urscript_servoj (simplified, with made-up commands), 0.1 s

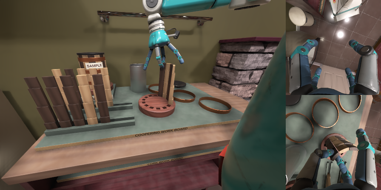R joints 73 87 -69 105 -76 100 106, 375 -434 188, -26 -6 -96, -31 95 2, 3, tips 0 -7 122, 76 0 122, 0 10 122, -85 0 118. L joints 80 100 -56 130 -65 95 -101, 314 359 281, 1 -1 -100, -89 -46 0, 102, tips 0 58 123, 58 0 123, 0 -58 123, -58 0 123. Torso joints 449. Base. Head -46 26. Camera 140 -66 254, 62 -65 -43, -72 -69 0
right: servoj([1.2660, 1.5213, -1.1980, 1.8337, -1.3189, 1.7418, 1.8552])
right: rq_move(248)
right: set_thumb([0.000, -0.007, 0.122])
right: set_index([0.076, 0.000, 0.122])
right: set_middle([0.000, 0.010, 0.122])
right: set_ring([-0.085, 0.000, 0.118])
left: servoj([1.3922, 1.7409, -0.9690, 2.2614, -1.1299, 1.6511, -1.7636])
left: rq_move(49)
left: set_thumb([0.000, 0.058, 0.123])
left: set_index([0.058, 0.000, 0.123])
left: set_middle([0.000, -0.058, 0.123])
left: set_ring([-0.058, 0.000, 0.123])
set_torso([0.449])
set_base([0.000, 0.000, 0.0000])
set_head([-0.8068, 0.4491])

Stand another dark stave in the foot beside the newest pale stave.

right: servoj([1.2682, 1.5233, -1.1961, 1.8333, -1.3156, 1.7465, 1.8546])
right: rq_move(241)
right: set_thumb([0.000, -0.009, 0.121])
right: set_middle([0.000, 0.012, 0.121])
right: set_ring([-0.086, 0.000, 0.117])
left: servoj([1.3931, 1.7396, -0.9687, 2.2606, -1.1297, 1.6521, -1.7627])
left: rq_move(48)
left: set_index([0.058, 0.000, 0.124])
left: set_middle([0.000, -0.058, 0.124])
left: set_ring([-0.058, 0.000, 0.124])
set_base([0.000, 0.000, -0.0004])
